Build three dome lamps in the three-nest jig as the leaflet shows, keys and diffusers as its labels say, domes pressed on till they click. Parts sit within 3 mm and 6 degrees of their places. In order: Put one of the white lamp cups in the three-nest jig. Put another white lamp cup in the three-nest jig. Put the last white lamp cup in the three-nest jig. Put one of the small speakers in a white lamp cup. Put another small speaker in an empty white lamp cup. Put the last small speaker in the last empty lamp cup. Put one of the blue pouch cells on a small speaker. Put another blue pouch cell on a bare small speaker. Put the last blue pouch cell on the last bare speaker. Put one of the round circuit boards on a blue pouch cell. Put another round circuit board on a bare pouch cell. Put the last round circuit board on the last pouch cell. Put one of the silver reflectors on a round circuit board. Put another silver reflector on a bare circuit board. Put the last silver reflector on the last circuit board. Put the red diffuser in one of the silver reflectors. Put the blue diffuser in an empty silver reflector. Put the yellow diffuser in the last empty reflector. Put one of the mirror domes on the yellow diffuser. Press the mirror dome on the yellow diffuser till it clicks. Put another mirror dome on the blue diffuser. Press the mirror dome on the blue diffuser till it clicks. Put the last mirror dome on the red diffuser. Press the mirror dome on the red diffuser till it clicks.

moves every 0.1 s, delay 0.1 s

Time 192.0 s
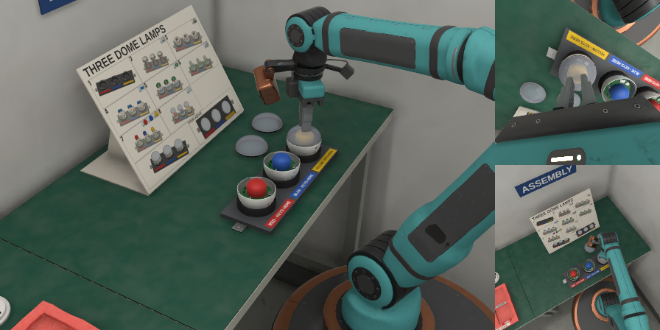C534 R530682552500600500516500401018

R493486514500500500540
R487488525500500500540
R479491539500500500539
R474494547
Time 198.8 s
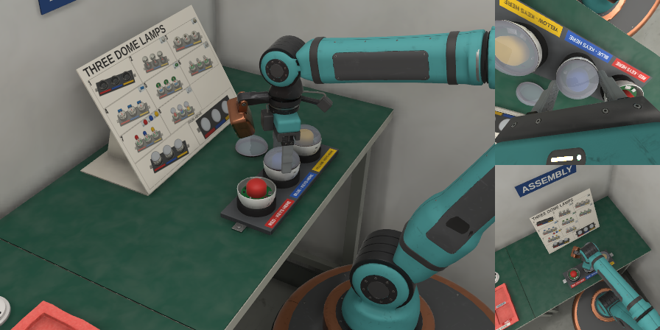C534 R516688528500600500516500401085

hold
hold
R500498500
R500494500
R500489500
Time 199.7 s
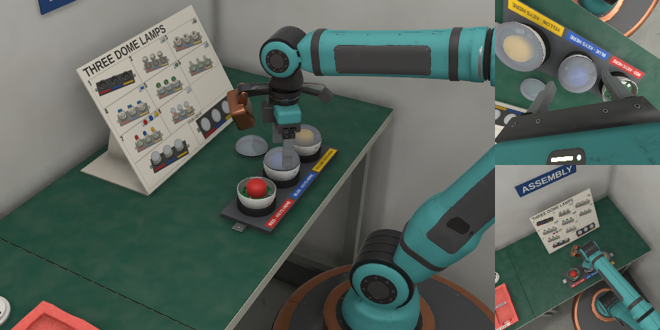C534 R516683528500600500516500401087

hold
hold
hold
R499499499500500500460
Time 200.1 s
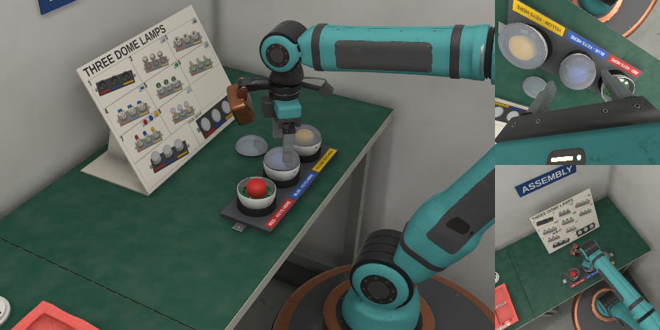C534 R516681528500600500516500401087

R500499499500500500460
R500499499500500500460
R500500500500500500460
R500500500500500500470
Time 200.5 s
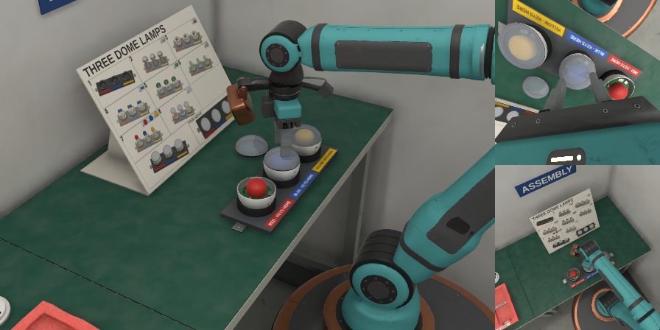C534 R516681528500600500516500401023

hold
hold
R500502499
R500506500
R500509500
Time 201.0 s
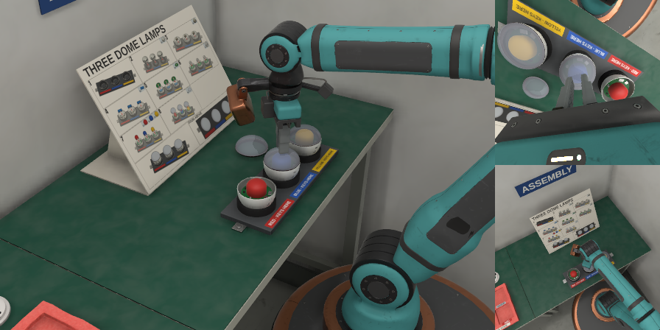C534 R516682528500600500516500401015

R500509500
R500511499
R500513500
R500514500
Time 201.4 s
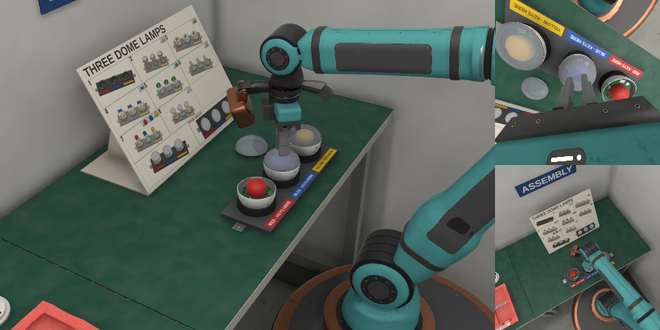C534 R516682527500600500516500401015

R500513500
R500507500
R500501500
R500500500
hold
R500500500
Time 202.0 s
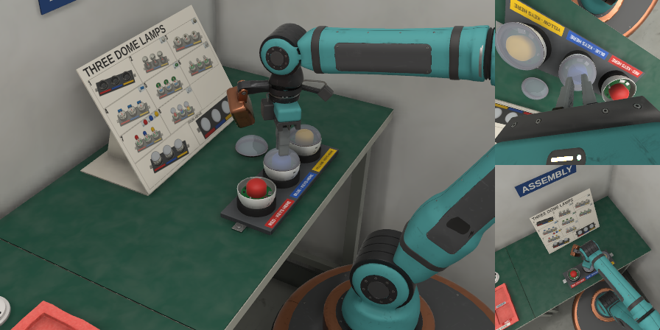C534 R516682528500600500516500401015

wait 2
R499494501500500500540
R498489503500500500540
R494486512500500500540
R489488522500500500540
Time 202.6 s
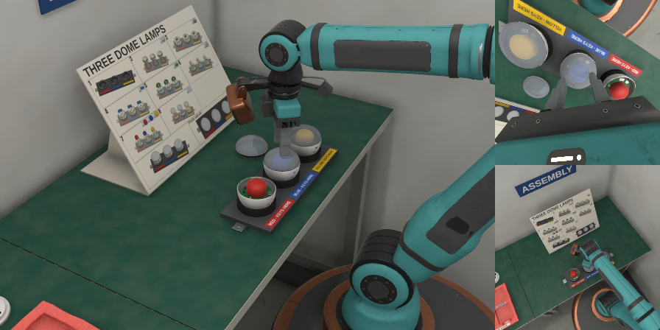C534 R515679529500600500516500401061

R483492535500500500536
R478495544
R476499551
R475502553
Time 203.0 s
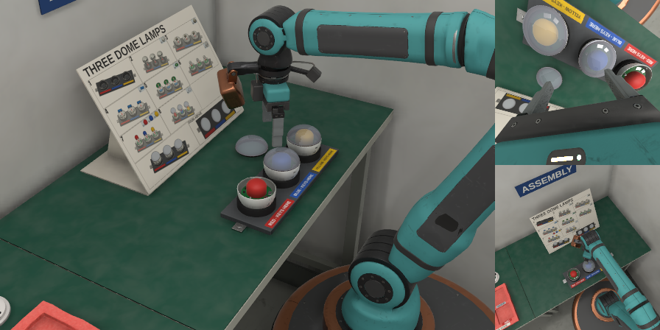C534 R508677543500600499516499401097

R477509549
R480516541
R486520528
R492519517
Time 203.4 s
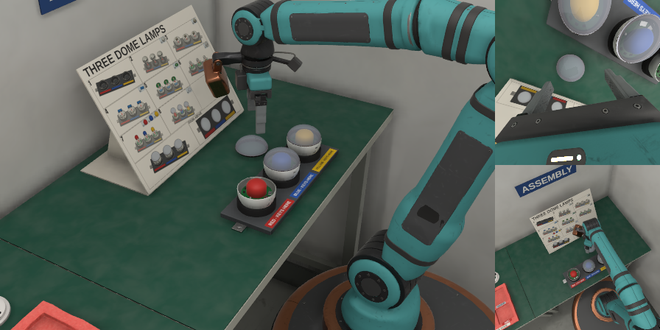C534 R501682559500600499516499401097

R497515508
R500511503
R500507500
hold
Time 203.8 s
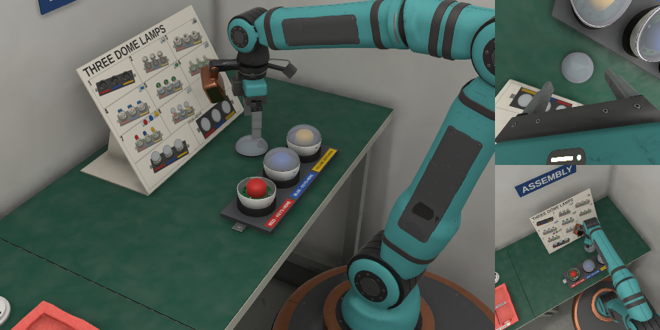C534 R500687561500600500516500401097

hold
R501499499
hold
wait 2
R500504500
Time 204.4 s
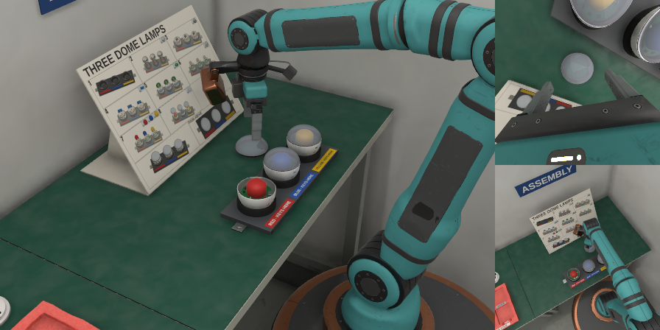C534 R500687561500600500516500401097

R500511500
R500520500
R500525499501499500500
R500527499
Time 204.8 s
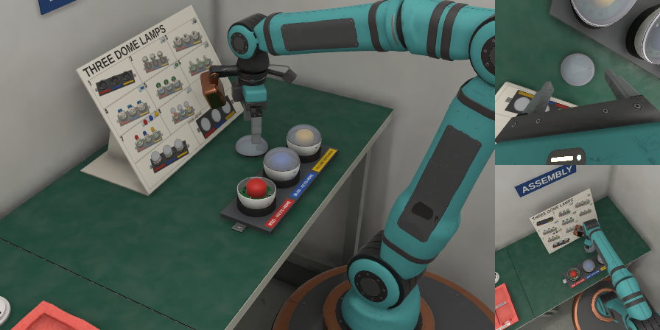C534 R500692561500600500516500401097

R500525499
R500518500
R501512499
hold
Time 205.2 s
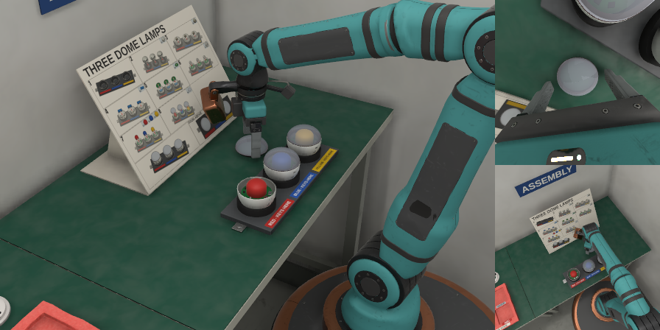C534 R500700561500600500517500401097

hold
hold
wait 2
R500499500500500500475
hold
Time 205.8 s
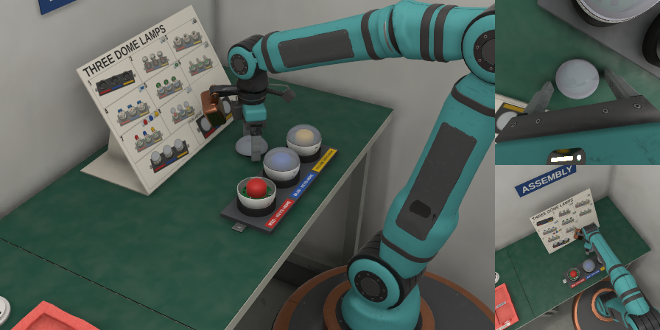C534 R500701561500600501517501401097

hold
hold
R501495499
R501487499
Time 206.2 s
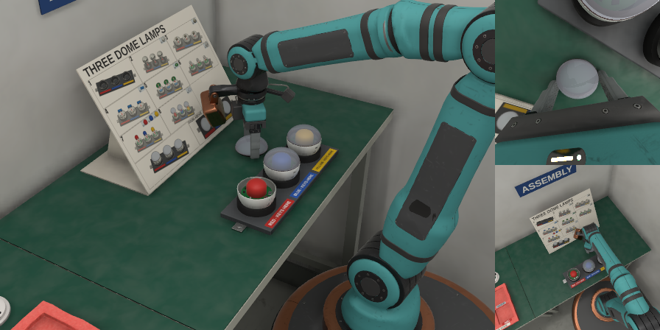C534 R500701561500600500517500401076

R501475496499500500496
R501462491
R501454481
R502451468
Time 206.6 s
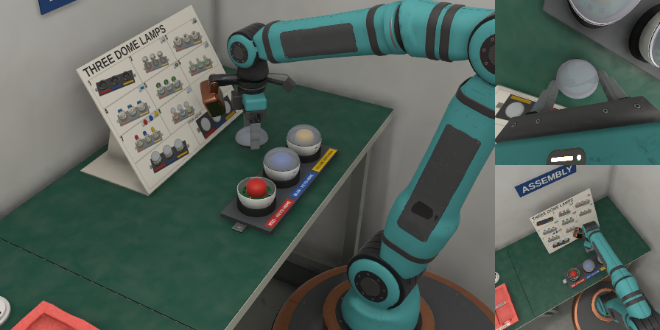C534 R500690558500600500517500401076

R503455455
R503463445
R503474439
R503485435
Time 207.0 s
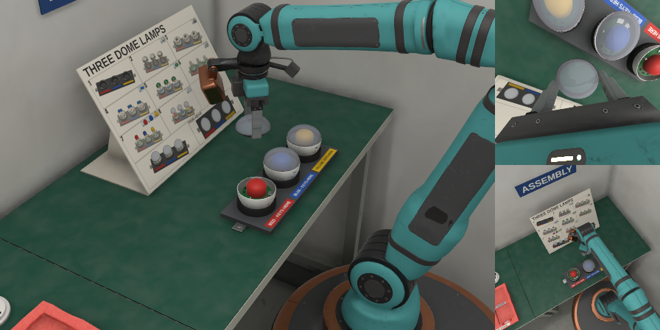C534 R500676541500600501517500401076

R503494434
R503500435
R503503438
R502506443
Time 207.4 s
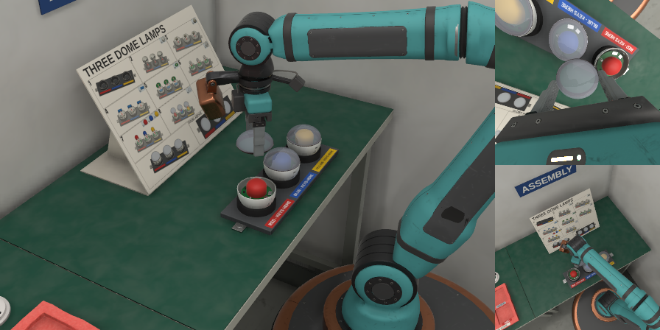C534 R501675518500600501517501402076

R502508452
R501512465
R501513478
R500513489
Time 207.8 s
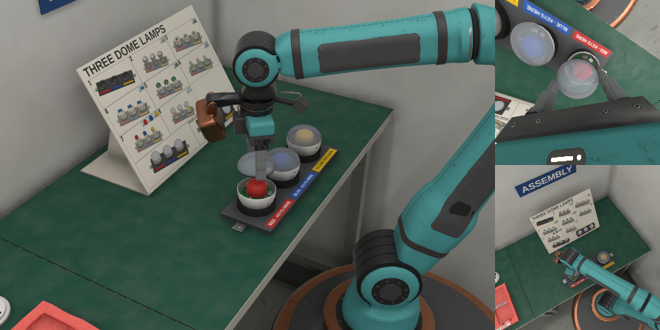C534 R502678505500600500517500402076

R500510495500500500500
hold
hold
hold
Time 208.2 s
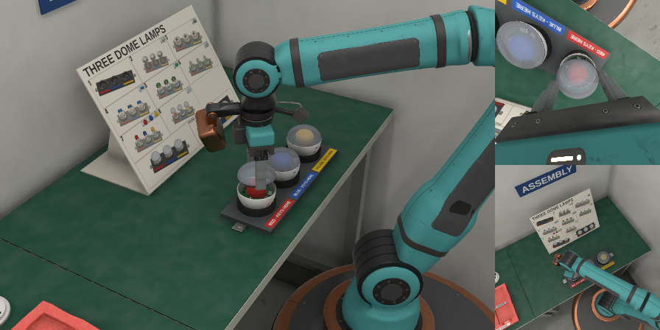C534 R502681503500600500517500402076

R500506499
R500512499
R500516499
R500515500
R501512500
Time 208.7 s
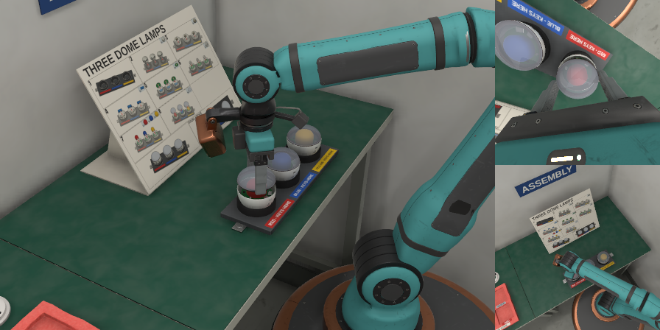C534 R501685503500600500517500402076

R501509500
R500504499501500501500
hold
R500500499
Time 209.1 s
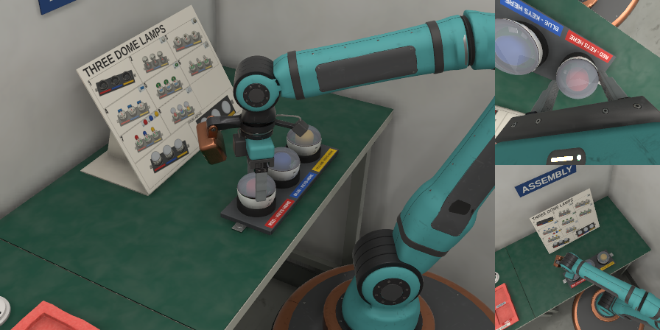C534 R501688503500600500517500402076

hold
hold
R500500500500500500511
hold
hold
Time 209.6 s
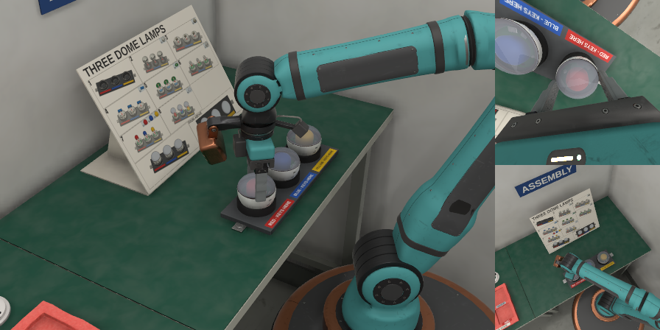C534 R502688503500600501517501402084

hold
R501497499
R501492499
R500486499
R500481500499500500500
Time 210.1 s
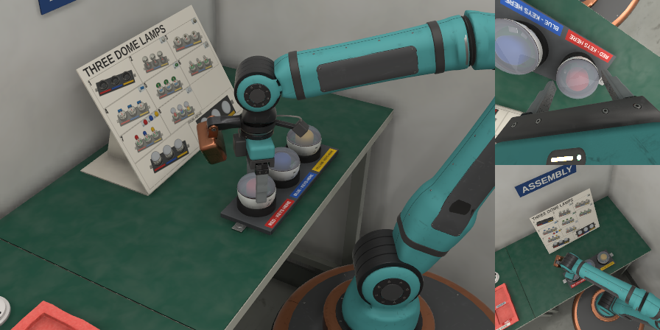C534 R502687503500600501517501402087

R500481500
R501485500
R500491499
hold
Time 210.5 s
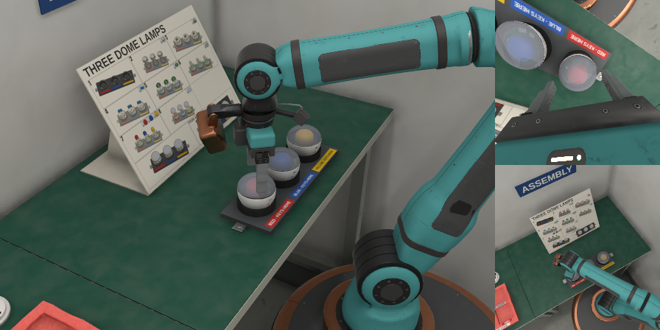C534 R502681503500600500517500402087

hold
hold
R500499499500500500460
R500499499500500500460
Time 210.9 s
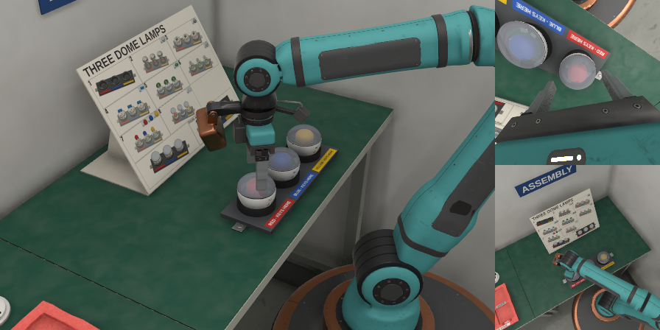C534 R502681503500600500517500402079

R500499500500500500460
R501500500501500500460
R501500500501500500476
hold
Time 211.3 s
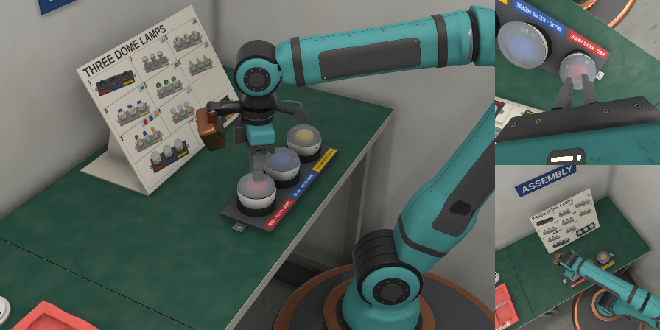C534 R502681503500600500517500402015

hold
R500502499
R500506499
R500509499
R500509499
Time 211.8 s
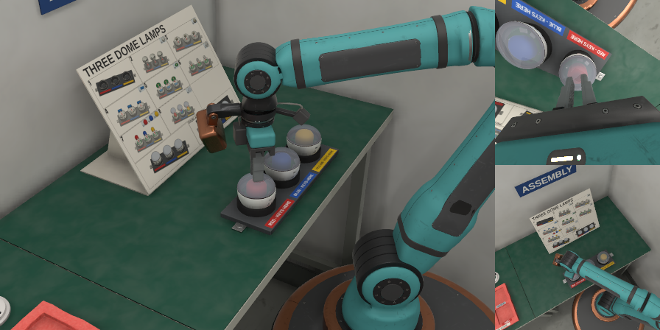C534 R502682503500600500517500402015

R500512499
R500514500
R500514500
R500513500
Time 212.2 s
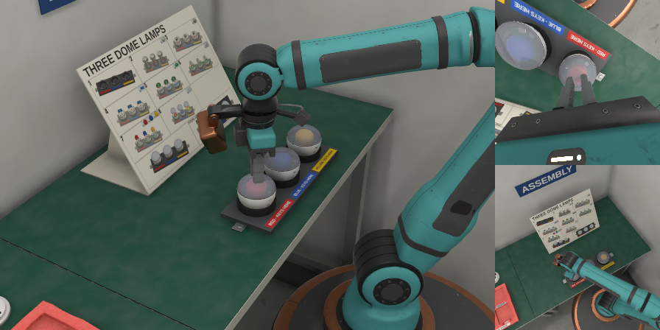C534 R502682503499600500517500402015

R499507500500500499500
R499501500
R499500500
R500500499
hold
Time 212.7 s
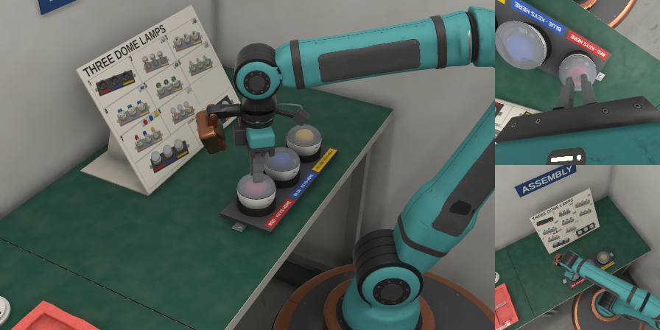C534 R502682503500600500517500402015

hold
R500493500500500500540
R500483500500500500540
R502469499500500500540
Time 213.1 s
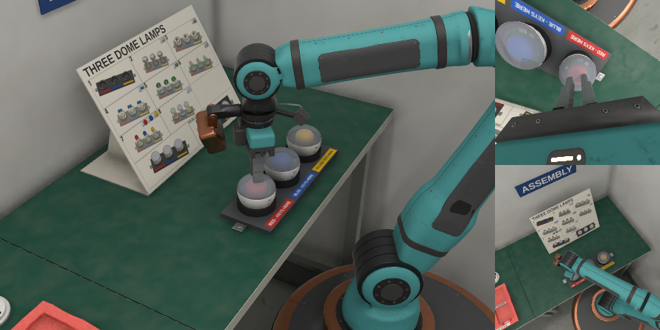C534 R502681503500600500517500402033

R504459499500500500536
R507449499
R510443499
R514444499
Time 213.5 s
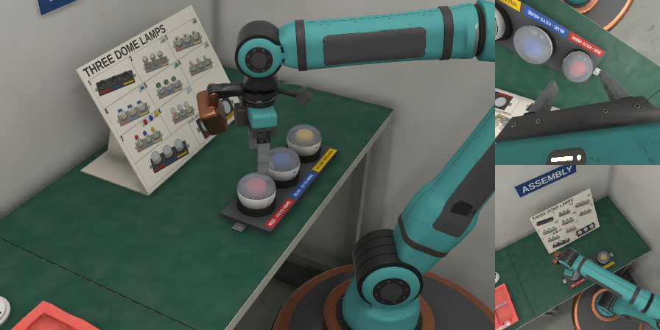C534 R503666503500600500517500402080

R518450499
R522464499
R526477499
R531491498
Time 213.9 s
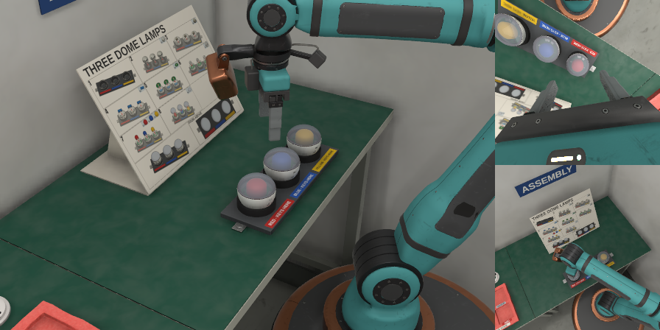C534 R509650503500600500517500402080

R533499498
R528503498
R519503499
hold
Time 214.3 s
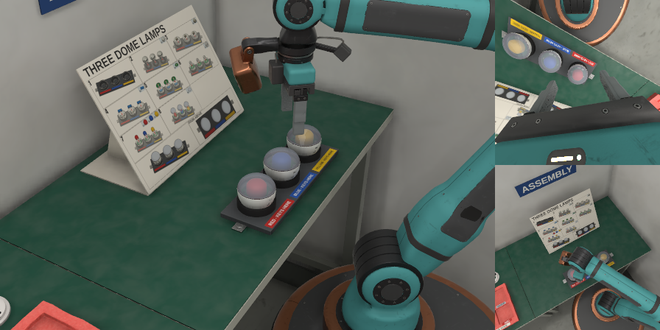C534 R520649503500600500517500402080

hold
R500500499
hold
hold
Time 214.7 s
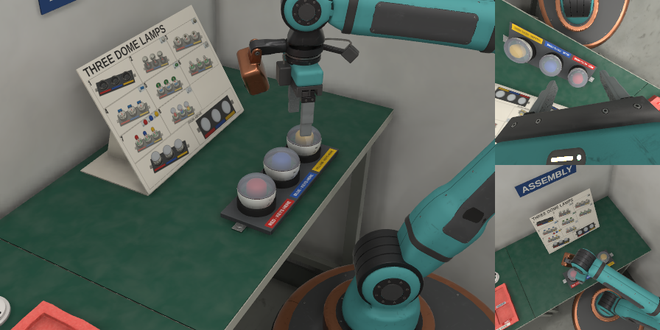C534 R522650503500600500517500402080

hold
hold
hold
hold
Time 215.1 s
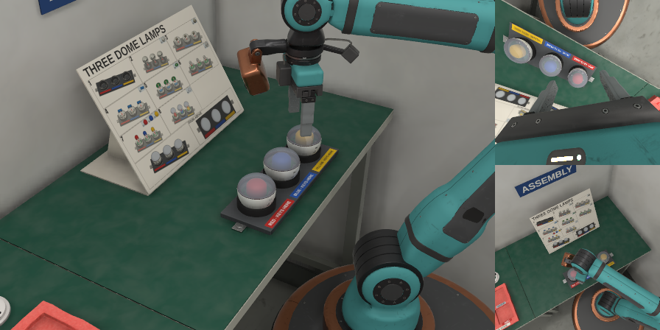C534 R522650502500600500517500402080

hold
hold
hold
hold
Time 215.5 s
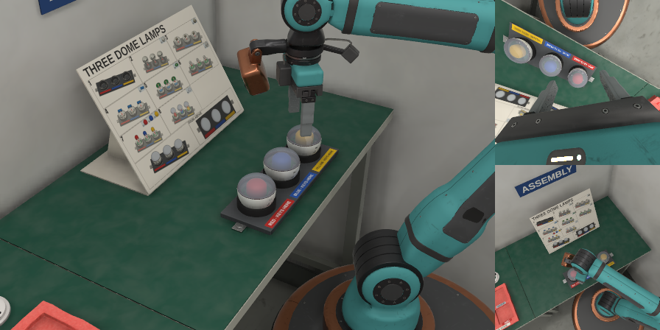C534 R522650502500600500517500402080

done
